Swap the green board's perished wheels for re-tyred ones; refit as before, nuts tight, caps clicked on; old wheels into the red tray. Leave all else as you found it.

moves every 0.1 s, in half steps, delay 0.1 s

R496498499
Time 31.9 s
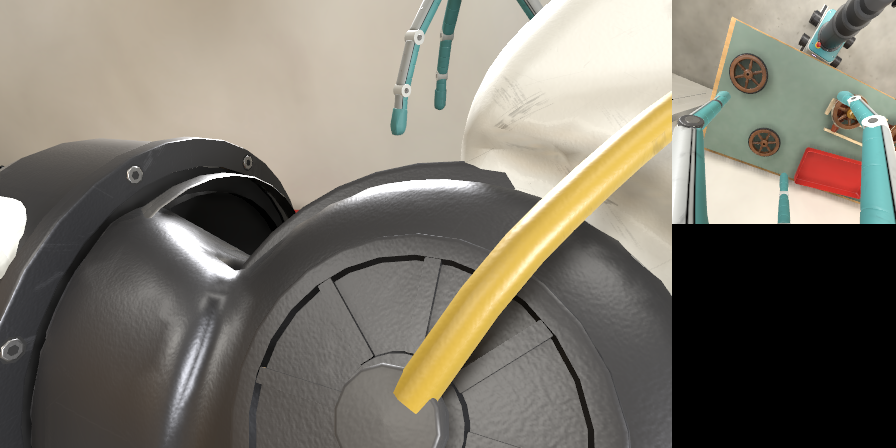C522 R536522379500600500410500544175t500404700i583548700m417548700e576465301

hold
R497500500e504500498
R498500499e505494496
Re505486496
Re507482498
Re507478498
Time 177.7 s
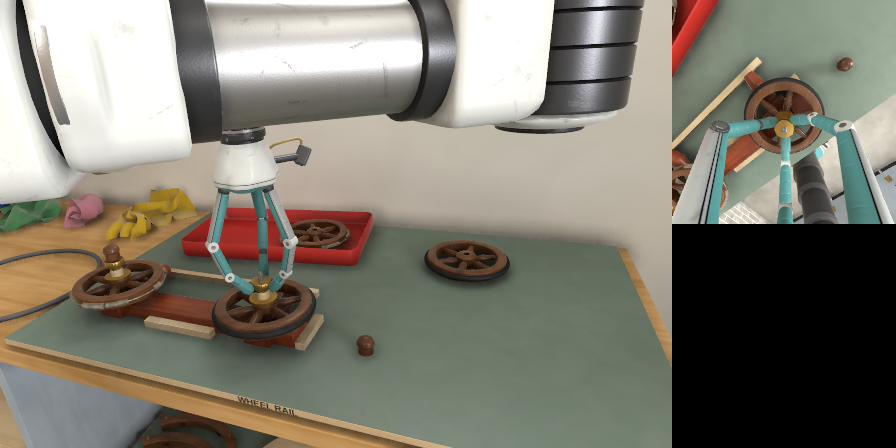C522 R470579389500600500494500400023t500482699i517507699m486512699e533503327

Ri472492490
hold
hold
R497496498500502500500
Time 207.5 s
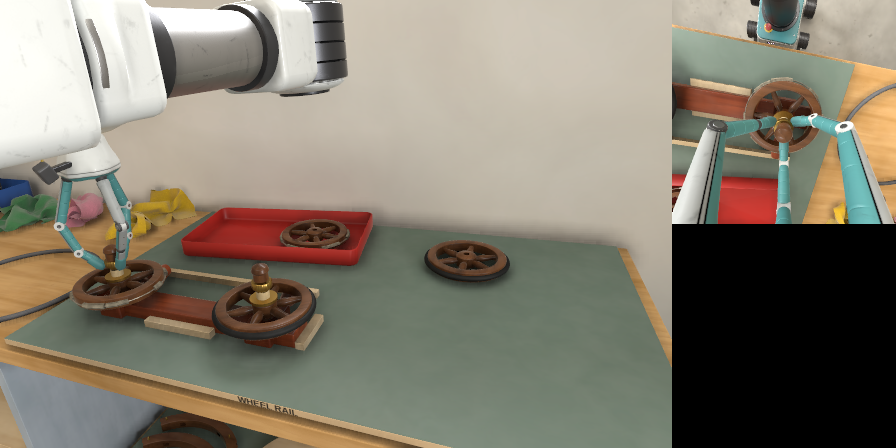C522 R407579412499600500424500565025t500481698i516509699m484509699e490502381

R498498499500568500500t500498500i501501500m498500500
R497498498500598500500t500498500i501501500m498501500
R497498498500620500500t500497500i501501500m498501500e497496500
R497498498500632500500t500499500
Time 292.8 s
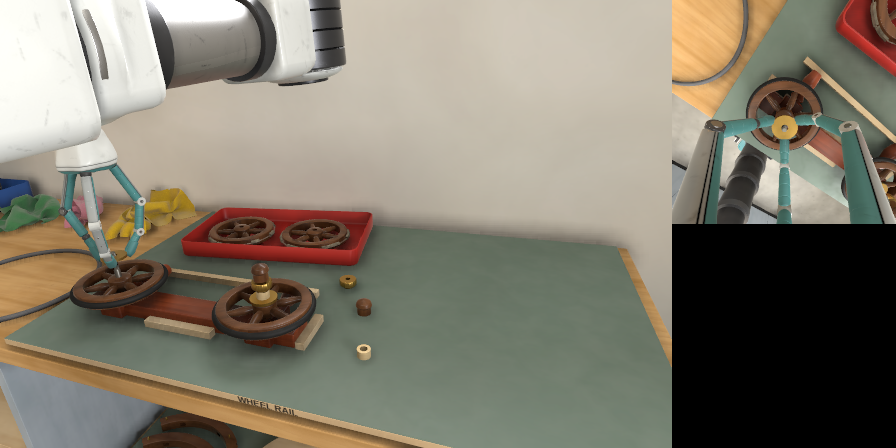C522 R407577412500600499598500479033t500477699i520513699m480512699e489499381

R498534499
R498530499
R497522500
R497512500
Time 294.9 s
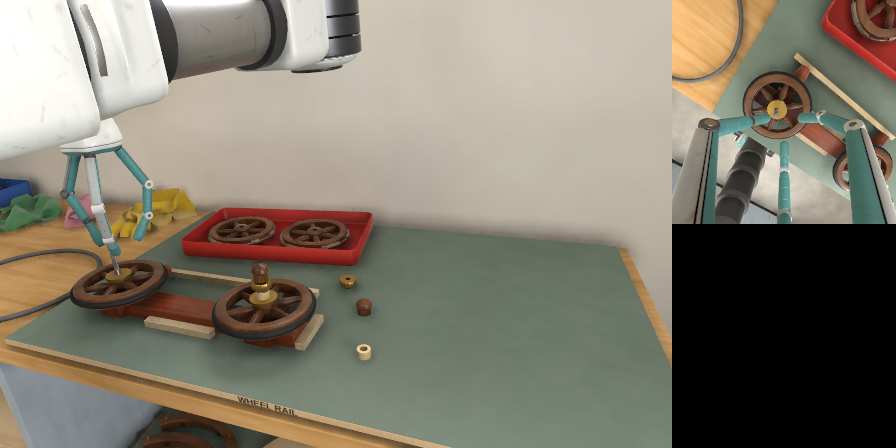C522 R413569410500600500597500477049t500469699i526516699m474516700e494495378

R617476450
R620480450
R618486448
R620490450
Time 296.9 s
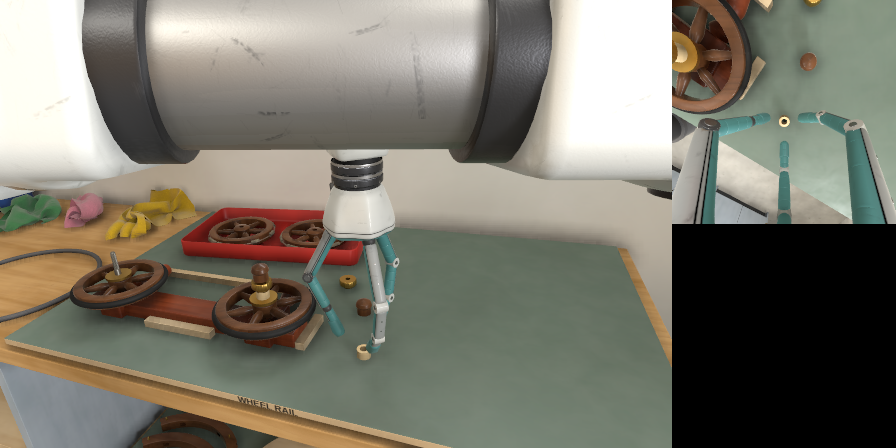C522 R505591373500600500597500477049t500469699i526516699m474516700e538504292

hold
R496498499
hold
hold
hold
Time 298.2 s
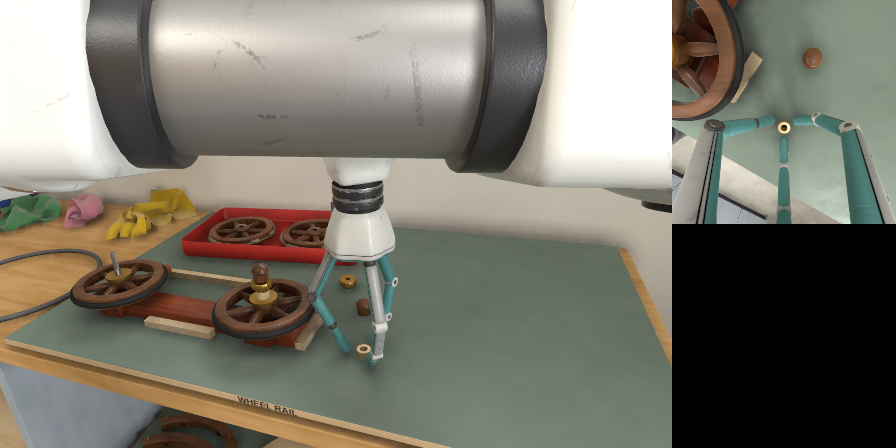C522 R505597373500600500597500477034t500476700i521512699m480512699e538505293

hold
Rt500501501i500500501m501500501
Rt500507500i494496500m507496500
Rt500511500i490494500m509495500
Rt500504499i495497499m505497499
Rt500501500i500500501m501499500
Rt500502500i498499500m502499500
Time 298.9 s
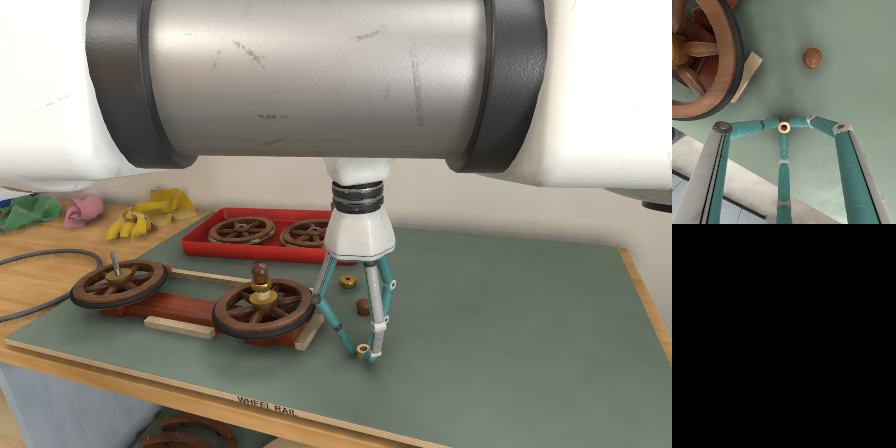C522 R505597373500600500597500477017t500485699i513507699m487508699e538505293

Rt500505499i495497499m505497499
Rt500509497i489494496m510494496
Rt500509496i488493495m511493495
R496492499m511494496
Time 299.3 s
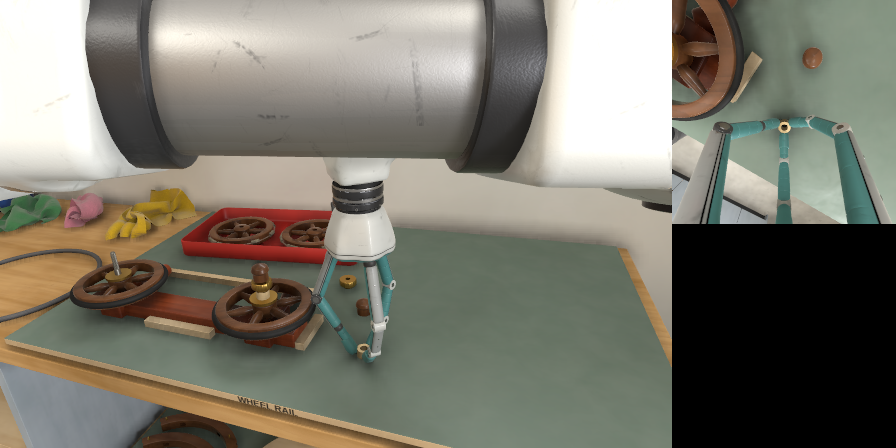C522 R505597373500600500597500477014t500487699i513507699m489506699e538505293

R496482499t500507498
R490450503
R481418506m510495496
R459396515e502474517
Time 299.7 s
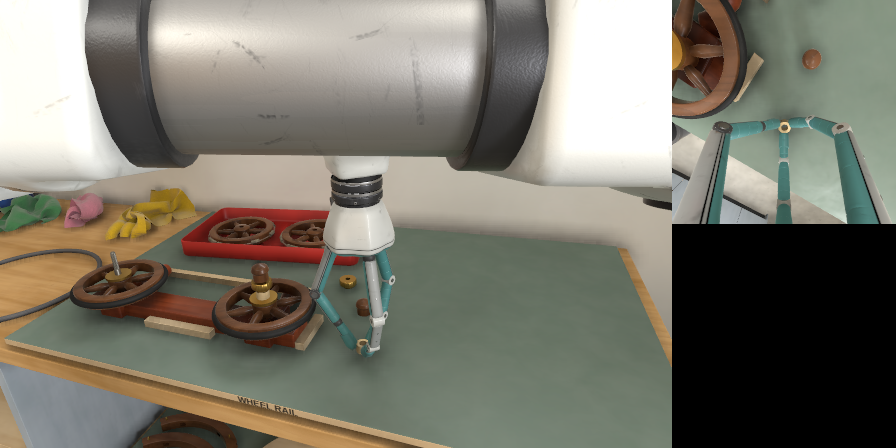C522 R504594373500600500597500477013t500487698i512507699m489506699e538505293

R436394522e502470541
R415404534
R399418539
R388436544
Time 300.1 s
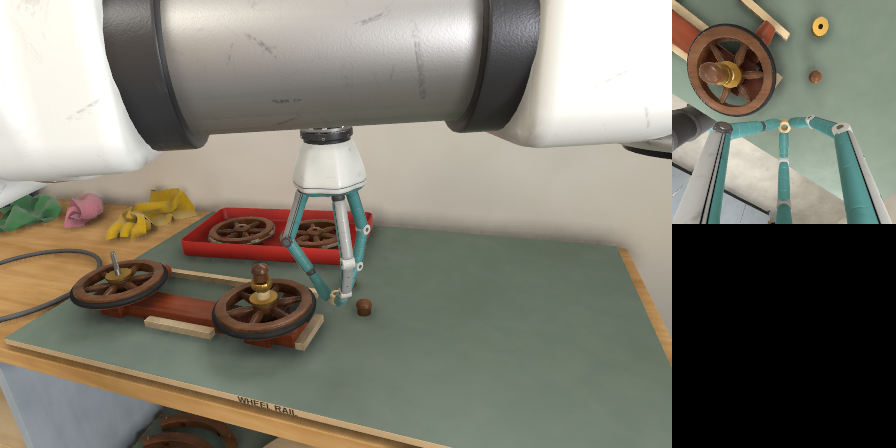C522 R495576377500600500597500477013t500487698i512507699m489506698e538500300

R382448544
R378460546e474478618
R377468548e465478621
R375474547e454478623
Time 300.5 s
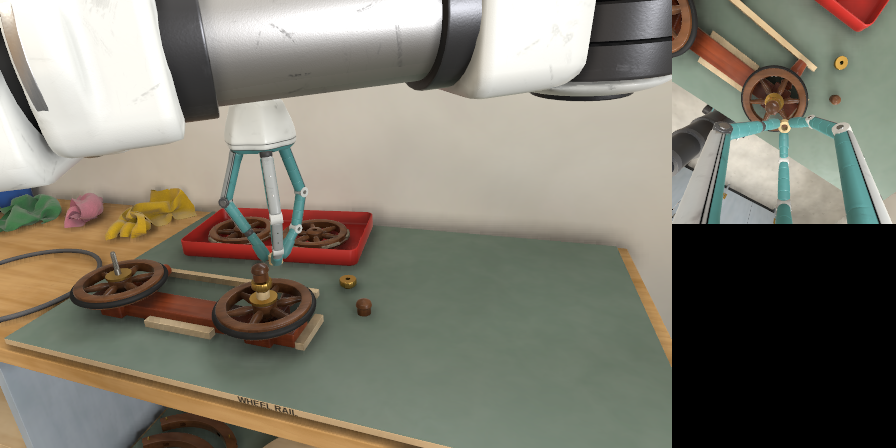C522 R474566385500600500597500477013t500487698i512507699m489506698e535496322

R374480548
R373486547
R373494547
R374498548m510496497
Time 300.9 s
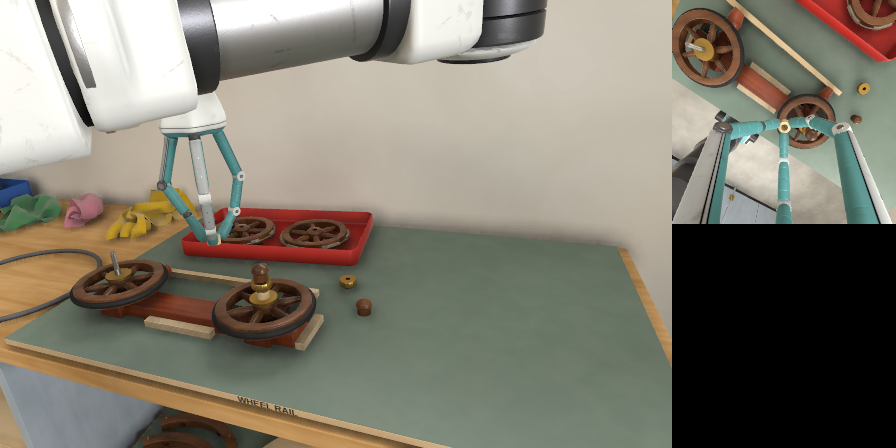C522 R451562394500600499597499477013t500487698i512507699m489506698e524492346

R374502548
R374506548e409492595
R375512547
R385516544
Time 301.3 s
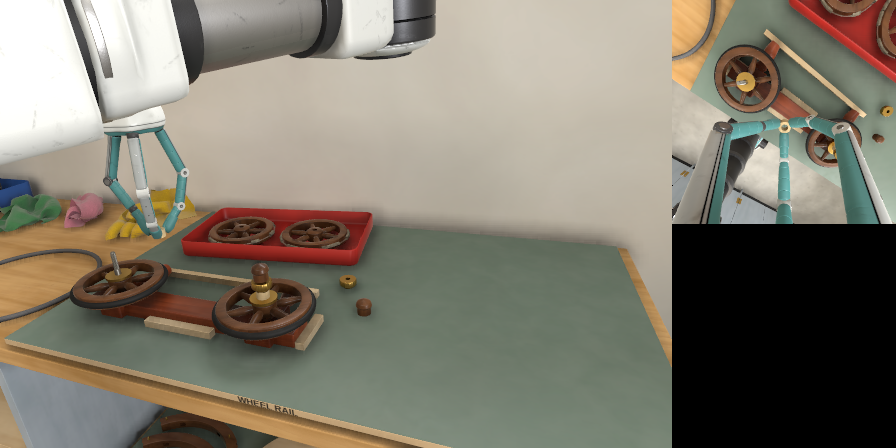C522 R428562404500600499597500477013t500487698i512507699m489506699e508491367

R397522538
R425522527
R454520515
R478512506
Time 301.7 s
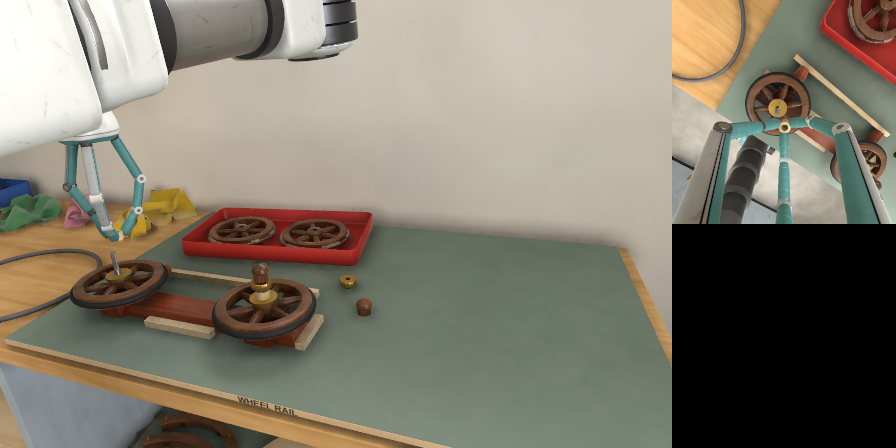C522 R409566411500600499597499477013t500487698i512507699m489506699e492492379

hold
hold
hold
hold
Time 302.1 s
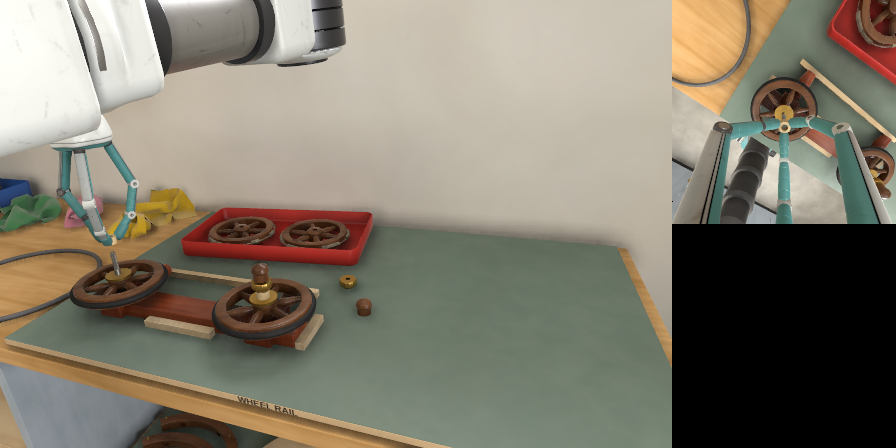C522 R407568412500600500597500477013t500487698i512507699m489506699e490493381

hold
Rm511496496
hold
hold
R496508499
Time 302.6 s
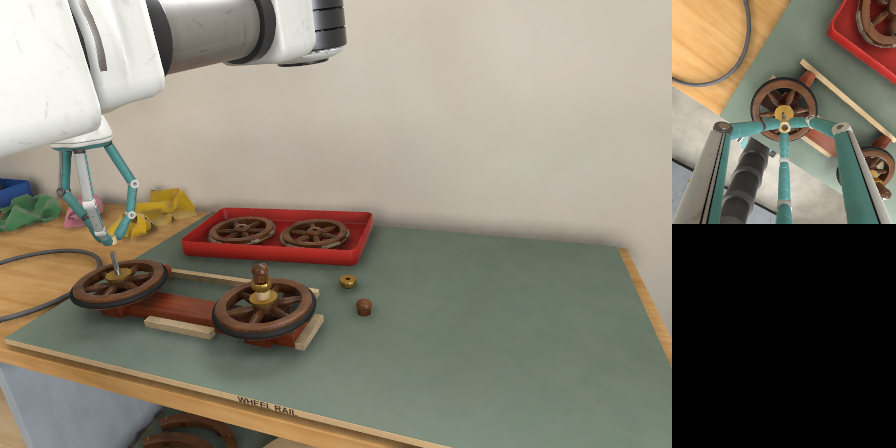C522 R407568412500600500597500477013t500487698i512507699m490507699e490493381

R496518499
R496532499
R496540499
R497544498
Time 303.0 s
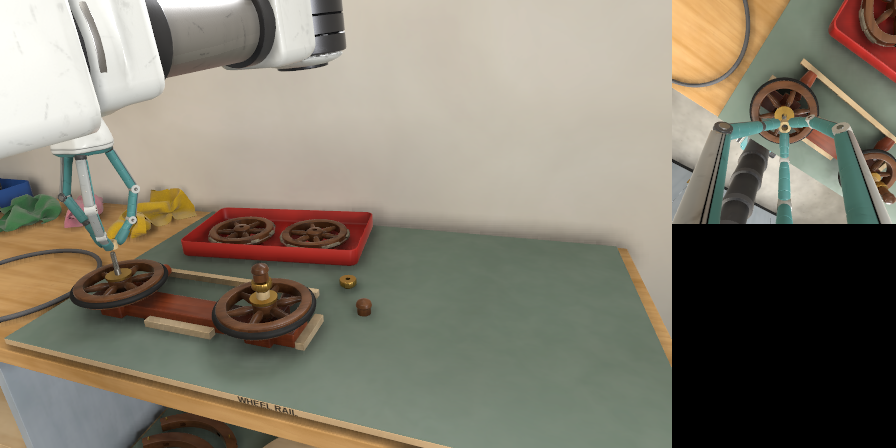C522 R407571412500600500597500477013t500487698i512507699m490507699e489495381

R498544499
R498540499
R498532499
R496518499
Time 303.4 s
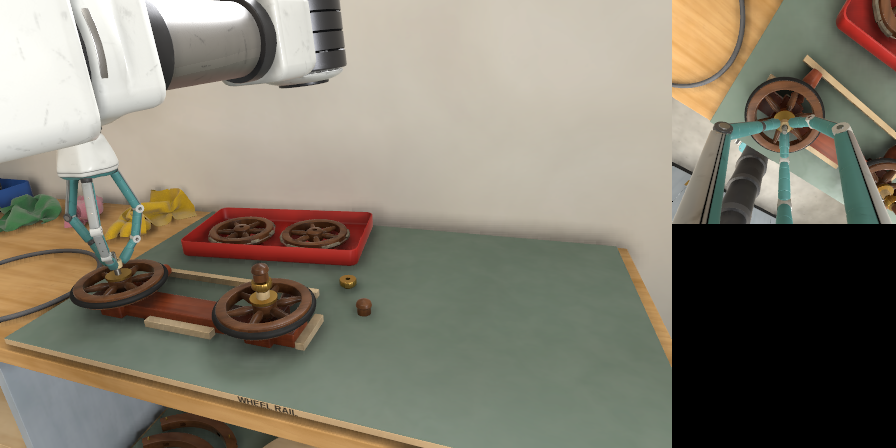C522 R407580412500600500597500477013t500487698i512507699m490507699e489500381

hold
hold
hold
R498498499500502500500t500503499i494497498m505497498
R498498499500504500500t500499500i500500501m500500501
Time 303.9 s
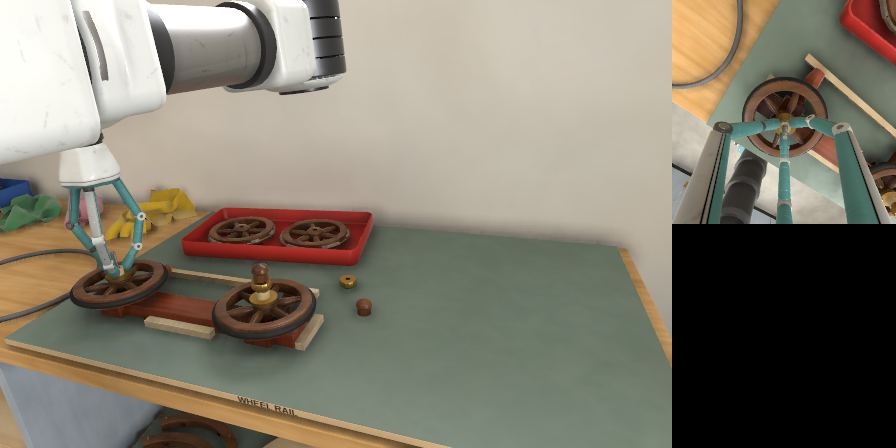C522 R406582412500600500597500477013t500488698i512507699m490507699e489501381

Ri501500500m499501500
R497496500t500499500i501501500m499501500
R497482500t500498500i502501499m498501499
R497464500t500497500i502501500m498501500
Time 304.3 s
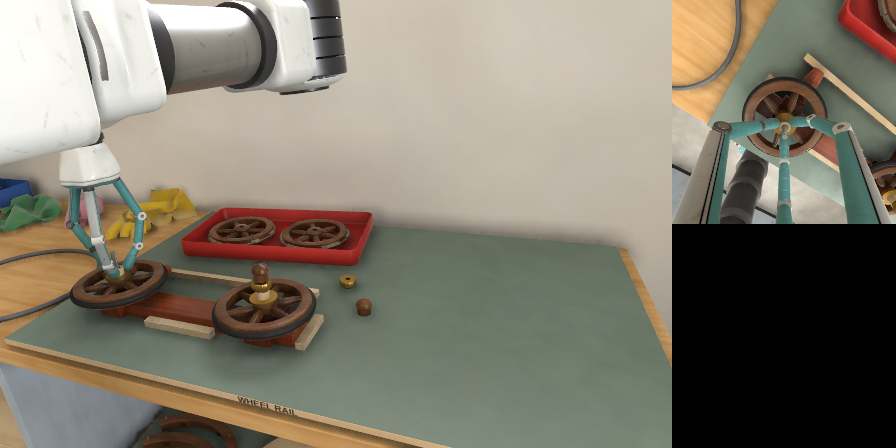C522 R407582412500600500597500476017t500486699i514508699m488508699e489501381

R497448498t500491500i507504500m492505500
R502440497t500488500i509505500m489506500
R529450502501492498500t500491500i508505500m491505500
R560468503500482500500t500495500
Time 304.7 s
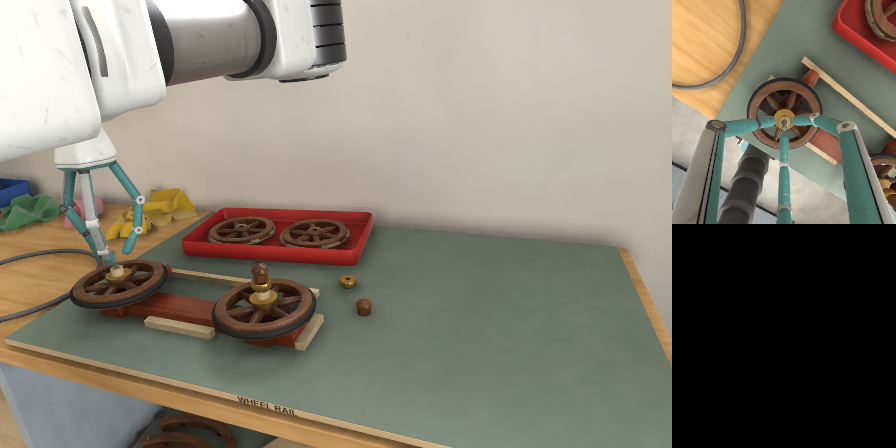C522 R407574412500600500597500476034t500477699i520511699m480512699e490497381

R597490507500472500500t500499501
R620506507500466500500t500499501
R631516508500462500500
R633520509500462497500
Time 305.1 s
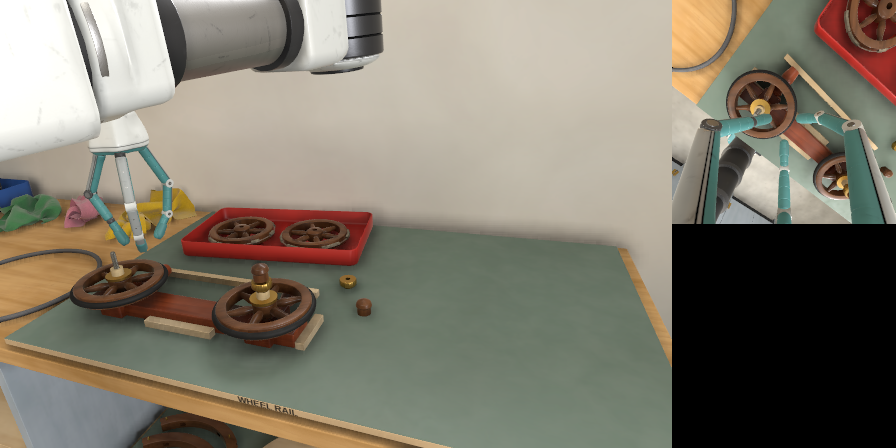C522 R422571414499600500600501491043t500472699i524514699m476514699e501496373

R630522510500462497500e572510427
R630524510500462497500e564506428
R630526510500462500500
R630528510500462500500
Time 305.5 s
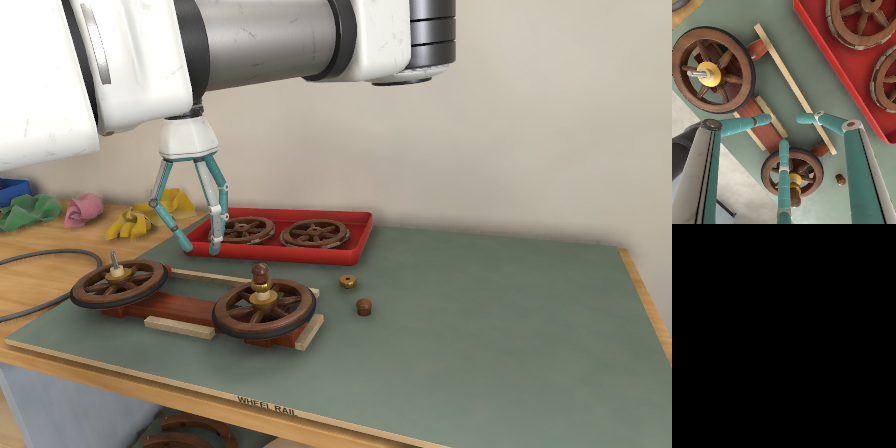C522 R447575415500600500599500515043t500472700i524514699m476514699e515498359

R630530510500462500500
R630530510501462498500
R628532508501462498500
R627534507501462498500
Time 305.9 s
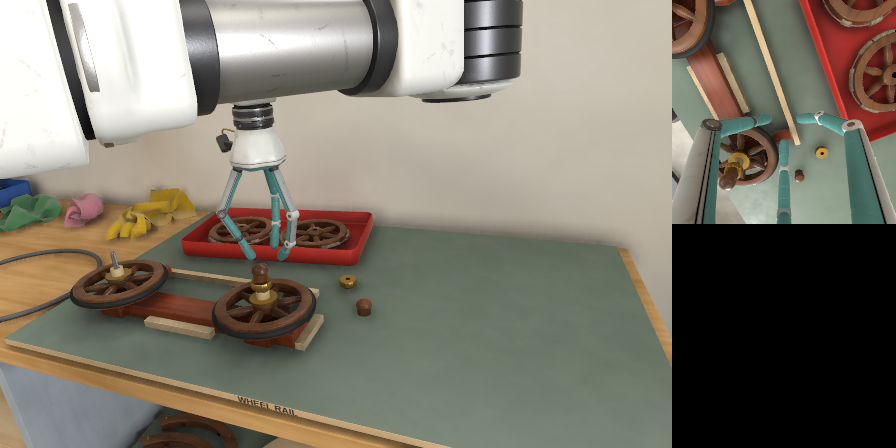C522 R472581418499600500592501538043t500472700i524514699m476514699e525501346

R618534508501464498500
R604534508500468497500
R576530505500476497500
R548522503501484498500
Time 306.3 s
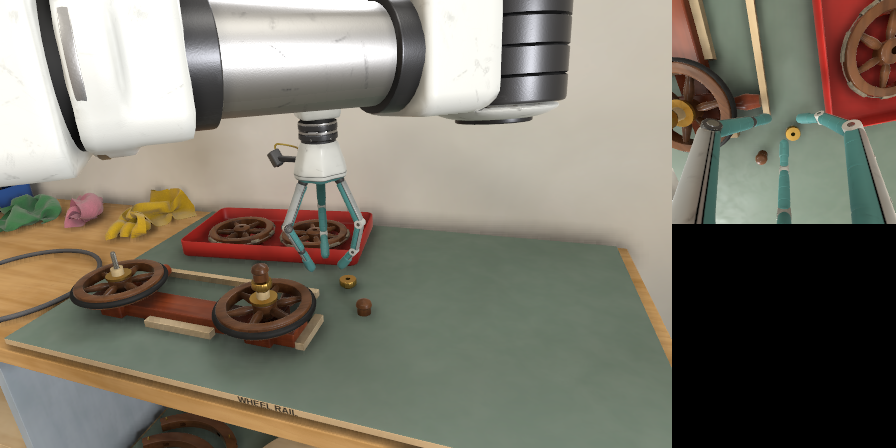C522 R494588419499600500581501558043t500472700i524514699m476514699e529504338

R522512501
hold
hold
hold
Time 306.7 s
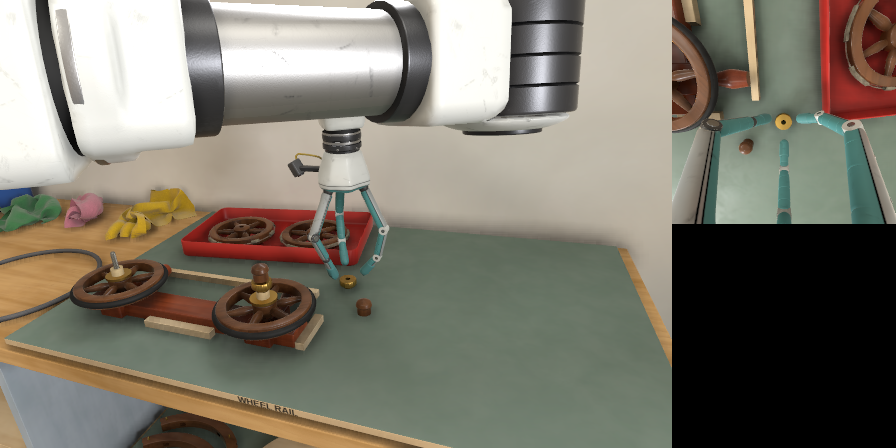C522 R501591420500600500577500564043t500472700i524514699m476514699e530506336

hold
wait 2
R497512498
R497524498
R497532498
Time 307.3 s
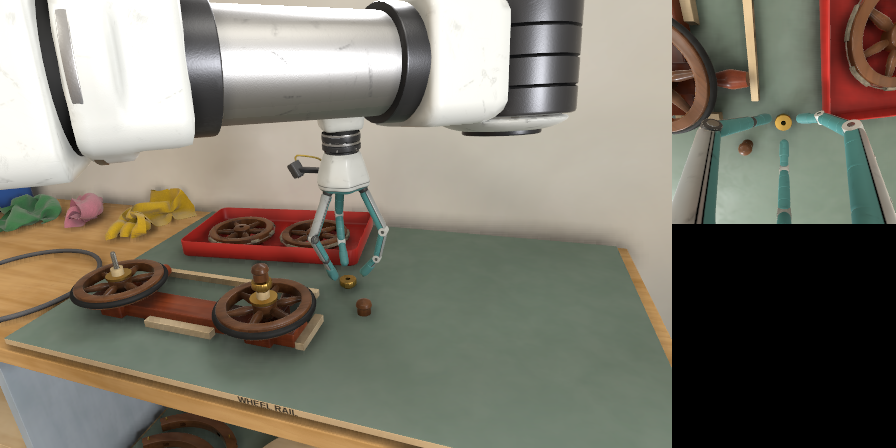C522 R501593420500600500577500564043t500472700i524514699m476514699e530506336

R497526498
R497516498
hold
hold
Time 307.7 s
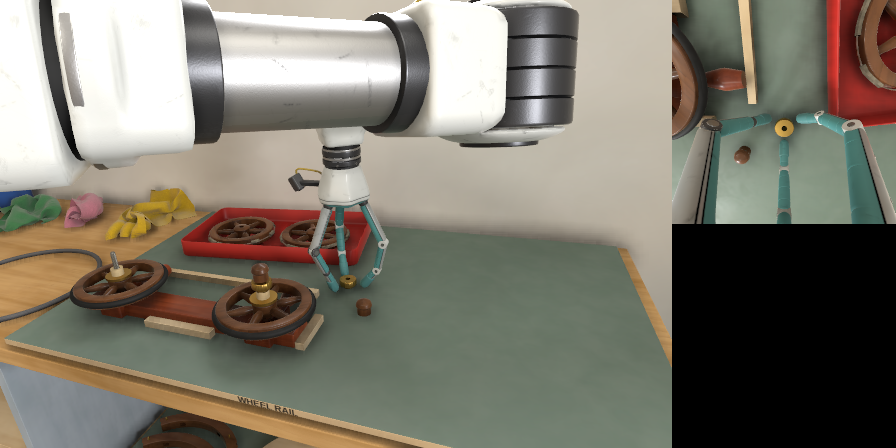C522 R501597420500600500577500564043t500472700i524514699m476514699e529508337

R498498499
Re501494498
hold
hold
hold
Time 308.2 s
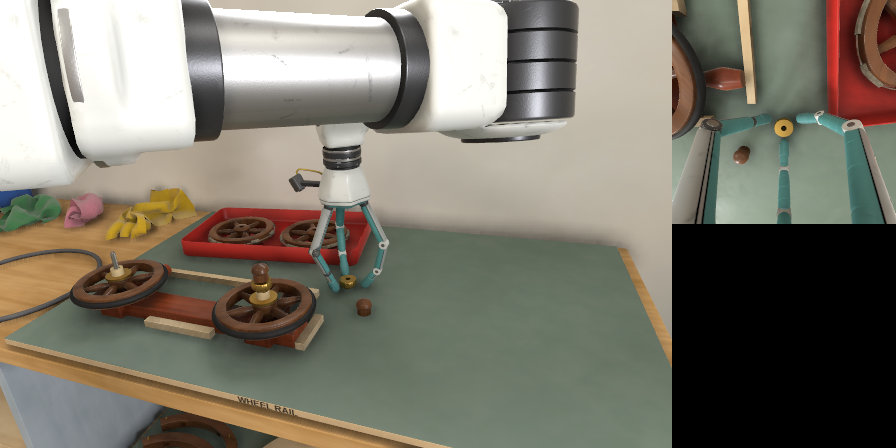C522 R501597420500600500577500564043t500472700i524514699m476514699e529507337

Rt500503500i498499500m501499500
Rt500509500i493496500m506496500
Rt500512500i490494501m509494501
Rt500505500m508495501
Ri496497500m504498500
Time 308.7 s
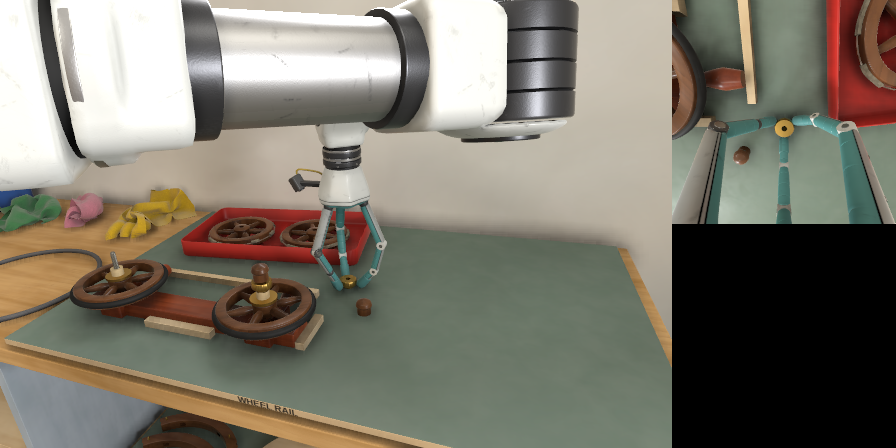C522 R501597420500600500577500564027t500481700i518510700m482510700e529507337

Rt500505499i495497498m504498498
Rt500511497i489494495m510495496
Rt500516495i483490493m516491494
R497496498i482489493m518490493
R497490498
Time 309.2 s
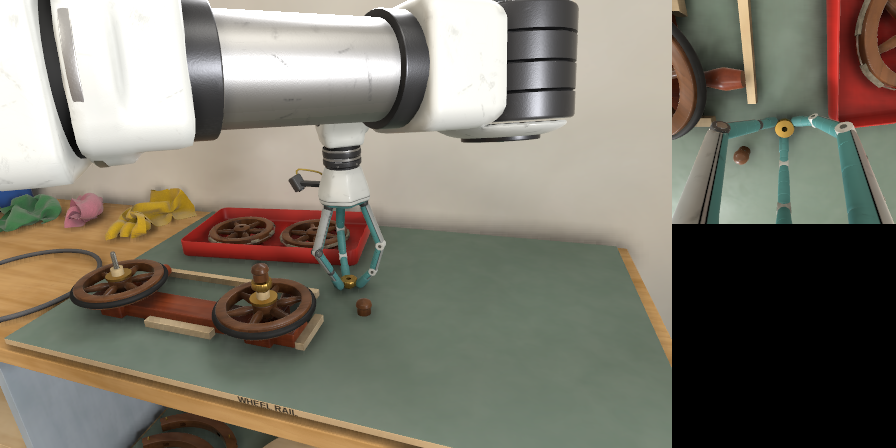C522 R501597420500600500577500564024t500483699i516510700m483510700e529507337

R493482500500496500500
R471460498500482500500
R441442499500464500500
R410432497500450500500
